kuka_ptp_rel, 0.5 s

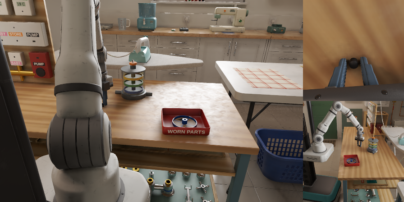R joints -27 30 111 0 38 135, 501 225 14, 1 0 -100, 95 -30 0, 25. Torso joints 405. Base. Camera -239 -246 431, 86 28 -43, 31 -95 2

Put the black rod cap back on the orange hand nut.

PTP_REL {A1 0.00, A2 -1.71, A3 -0.30, A4 0.00, A5 1.95, A6 0.00}
GRIP(0.0)
